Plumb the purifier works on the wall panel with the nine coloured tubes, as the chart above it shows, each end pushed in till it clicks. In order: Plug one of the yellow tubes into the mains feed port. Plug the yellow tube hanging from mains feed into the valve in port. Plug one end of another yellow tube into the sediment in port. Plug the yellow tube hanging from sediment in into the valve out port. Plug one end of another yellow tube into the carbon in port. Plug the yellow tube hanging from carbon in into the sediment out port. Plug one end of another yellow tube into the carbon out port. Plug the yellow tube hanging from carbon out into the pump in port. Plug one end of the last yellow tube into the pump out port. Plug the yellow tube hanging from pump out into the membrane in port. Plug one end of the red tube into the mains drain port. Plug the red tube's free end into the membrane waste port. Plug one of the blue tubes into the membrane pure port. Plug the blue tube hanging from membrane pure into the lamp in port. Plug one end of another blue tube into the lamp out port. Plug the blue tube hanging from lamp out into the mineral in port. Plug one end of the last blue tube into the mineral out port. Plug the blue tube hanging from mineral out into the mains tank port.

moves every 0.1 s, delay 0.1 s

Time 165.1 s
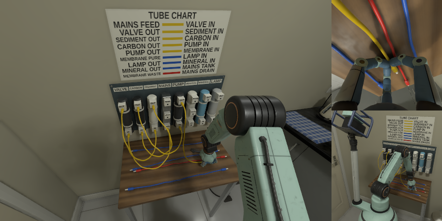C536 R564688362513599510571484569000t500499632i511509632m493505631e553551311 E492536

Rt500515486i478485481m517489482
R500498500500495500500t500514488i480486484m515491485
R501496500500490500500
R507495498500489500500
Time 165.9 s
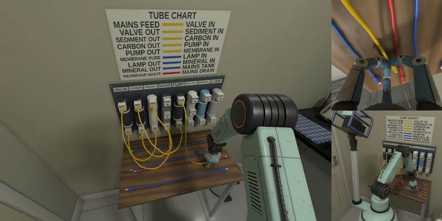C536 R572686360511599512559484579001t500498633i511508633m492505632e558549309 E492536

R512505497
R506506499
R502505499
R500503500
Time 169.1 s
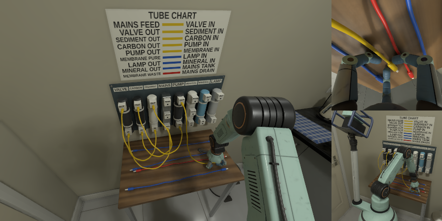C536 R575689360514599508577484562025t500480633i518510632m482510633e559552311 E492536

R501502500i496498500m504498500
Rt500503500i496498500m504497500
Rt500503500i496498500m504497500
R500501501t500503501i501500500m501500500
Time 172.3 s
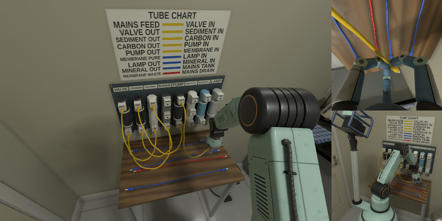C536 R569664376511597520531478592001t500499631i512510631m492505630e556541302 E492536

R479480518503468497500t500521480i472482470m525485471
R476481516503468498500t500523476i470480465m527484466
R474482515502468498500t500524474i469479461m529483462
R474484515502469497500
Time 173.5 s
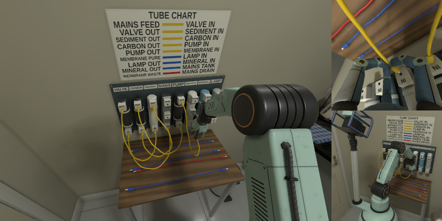C536 R546650389494595530442472576001t500499631i512510632m492505631e550539300 E492536

Rt500513490i482487485m516491486
hold
Rt500513489
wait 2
R500499504
R500499508500499500500
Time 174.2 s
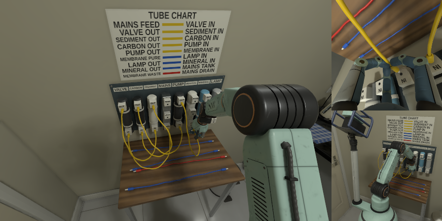C536 R547650390494595530442472577001t500499631i512510632m492505631e550539300 E492536

R499499509
R499499508
R498499508
R498500507
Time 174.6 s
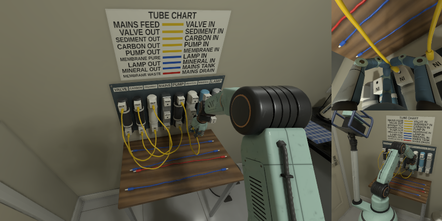C536 R546649393494595530441472576001t500499631i512510632m492505631e550541302 E492536

R498500508
R499500509
R498500513t500516486i478485480m519489481
R497500516t500519483i475484476m522488477
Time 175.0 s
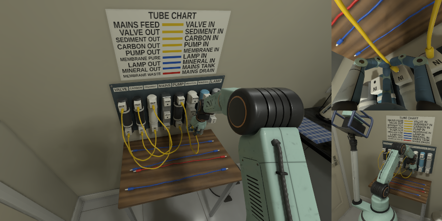C536 R546649397494595530441472576001t500498631i512509632m492504631e550543305 E492536

R496500517t500521480i473482471m525486472
R496498519t500524477i470482466m527486468
R497500516t500526474i469481462m529485463
R498499513t500528472i467482459m530485460
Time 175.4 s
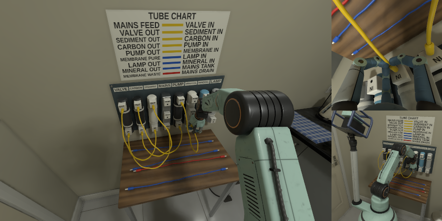C536 R545650400493595529441473576001t500496631i513506632m492502631e550546308 E492536

R500499505i467482460
R501499497
R502499494
R501499493
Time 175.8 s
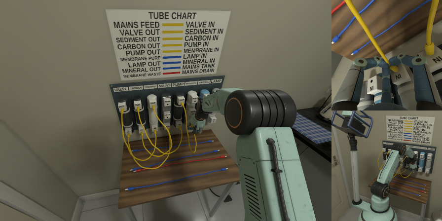C536 R545650398493595530441472576000t500498631i512508632m492503631e550543304 E492536

R501499494i468480459
Rt500526472
Ri467479459
hold
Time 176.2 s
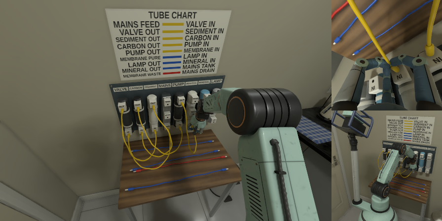C536 R546649397494595530442472576000t500500631i512510632m492505631e550543304 E492536

Ri467478458m530482459
hold
R500499499500500500500
Rt500526471
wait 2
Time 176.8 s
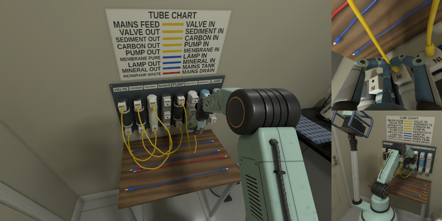C536 R545649397494595530442472576000t500500631i512510632m492505631e550543304 E492536

R500500500
hold
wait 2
R500500499t500525472i467479459m530482460
R500500497t500515483i474482473m523487474
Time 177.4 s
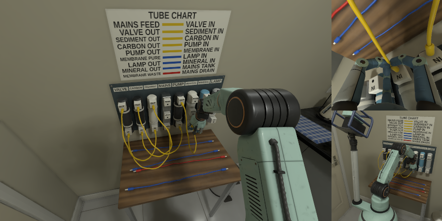C536 R545649397494595530442472576000t500500631i512510632m492505631e550543304 E492536

R500500496t500494497i491492492m505497493
Rt500480502i505500500m491505501
Rt500479502i506503500m489507501
R501500495t500480502i507504501m491507503
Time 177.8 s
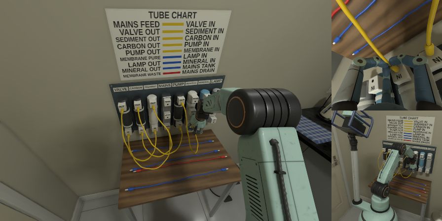C536 R545650397494595530442472576011t500488632i514509632m489505630e550543304 E492536

Rt500492500i505502501
Rt500500499i501500501
hold
Rt500503500
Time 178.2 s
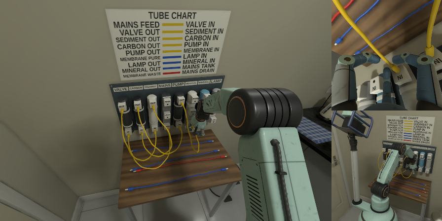C536 R546650396494595530442472576028t500477633i519511633m482510633e550543304 E492536

hold
R500499498
R501498497
R502494494
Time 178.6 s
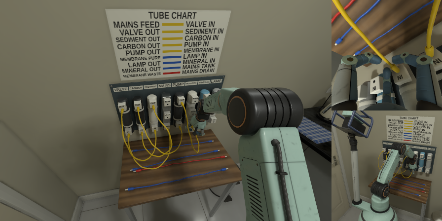C536 R546649395494595530442472576026t500479633i518510633m482511633e550542303 E492536

R504490490
R508484486
R514481484499501500500
R524483482498503499500
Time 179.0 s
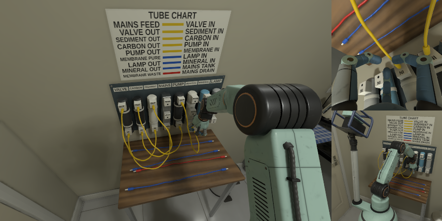C536 R549643390494595530442472576026t500479633i518510633m482511633e552536297 E492536

R532490482497505498500
R539502482496508497500
R543515482495511497500
R544527484494513496500
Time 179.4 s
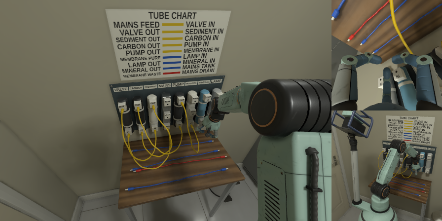C536 R566643382500597525450478584026t500479633i518510633m482511633e556534294 E492536

R543536486493514495500
R540542488494514495500
R536542490494513495500
R531540491494512496500
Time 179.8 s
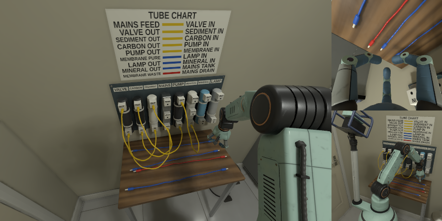C536 R584660376511598515468489594026t500479633i518510633m482511633e562542302 E492536

R525534493496510496500
R517525495497507497500
R510515497498504498500
R505507499499502499500
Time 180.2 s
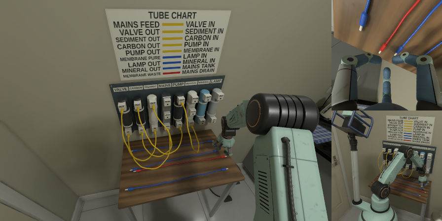C536 R592672374516598508478496597026t500479633i518510633m482511633e566549308 E492536

R501502500
hold
hold
hold
hold
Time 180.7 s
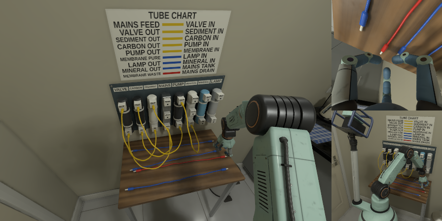C536 R592672374516598508478496598026t500479633i518510633m482511633e566550309 E492536

hold
R498508500
R497516500500501500500
R495525500
R494529500
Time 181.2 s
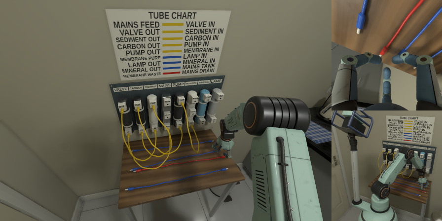C536 R591679374516598507479496598026t500479633i518510633m482511633e566553311 E492536

R495527500
R497522500
R498515500
R499510499
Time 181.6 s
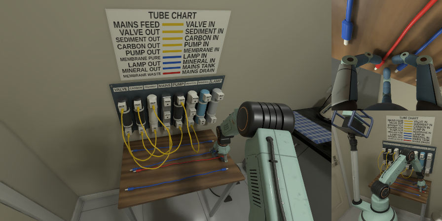C536 R589688374516598507479496598026t500479633i518510633m482511633e566559315 E492536

R500505499
R500502499500501500500
hold
hold
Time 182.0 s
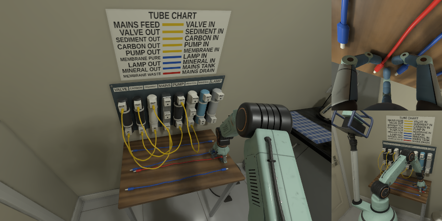C536 R589689374516598508480496598025t500479633i517510632m482511633e566560316 E492536

hold
R502500500t500505500i497498501m504497500
R503500499
Ri496498501m504497500
Rt500504500i496497500m505497500
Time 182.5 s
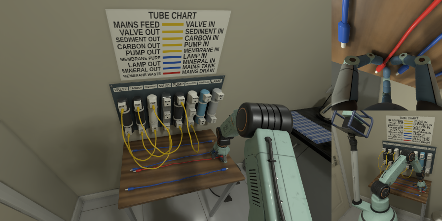C536 R590689373516598508480496598017t500483633i514509633m486508633e566560315 E492536

Rt500501500i496497500m505497500
Rt500499500i496497500m500500499
Ri496498500
Ri495498500
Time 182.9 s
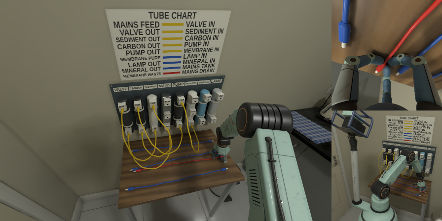C536 R590689373516598508480496598013t500483633i510506633m487508633e566560315 E492536

Ri495498500m499500500
Ri495497500
Ri495497499
Ri495497499
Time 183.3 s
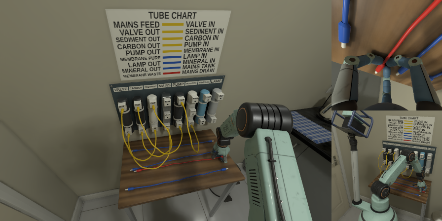C536 R590689373516598508480496598010t500483633i505503633m486508632e566560315 E492536

Ri495497499
Rt500513492i486491486m515492489
Rt500524482i475485468m527485473
Rt500529473i471483452m531482461
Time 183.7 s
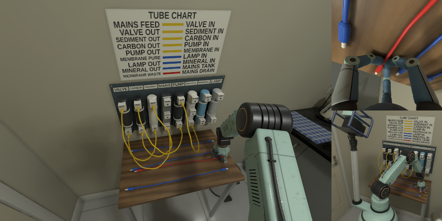C536 R590689373516598508480496598002t500485632i502502632m491506630e566560315 E492536

Rt500526478i472483461m527484469
Rt500522482i474484467m525485472
Rt500519486i476487474m522488478
R500499500t500516489i479488479m519490483
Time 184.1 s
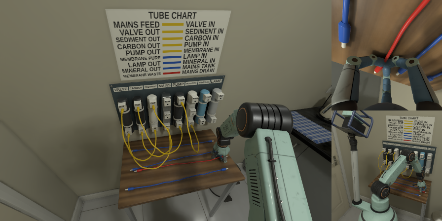C536 R590689373517598508480496598000t500488631i502501630m492504630e566560316 E492536

R500496501t500513491i482490484m515491487
R499490500
R499483500500499500500t500514490i481489483m516491486
R500476499
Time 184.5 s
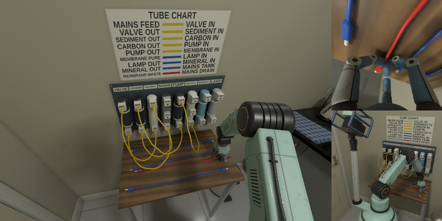C536 R590685373517598508480496598000t500488632i502501631m492504631e566557314 E492536

R500469499500499500500
R500462499500498499500
R501455499499496499500i481489482
R501451500499495498500
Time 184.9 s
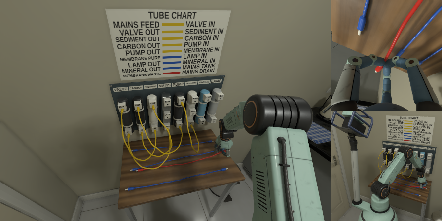C536 R590669373517598508476496597000t500488632i502501632m492505631e564547307 E492536

R502446502499494497500t500516488i479488479m518490483
R502443503499493497500t500519485i477487474m521488479
R502441504499492497500t500521482i474485469m523486474
R503441504499491497500t500523479i472484464m526485469
